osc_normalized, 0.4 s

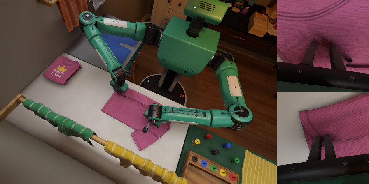R 458 -283 797, 1 1 -100, 9 100 1, 8. L 548 -4 803, -15 5 -99, -30 -95 0, 30. Base. Camera 871 -35 1664, -48 -14 -87, -42 90 9

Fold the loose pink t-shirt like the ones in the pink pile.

[0.014, -0.004, 0.124, -0.013, 0.004, -0.177, 0.83, 0.095, -0.029, 0.101, -0.008, -0.034, -0.152, 0.45, 0.000, 0.000, 0.000]
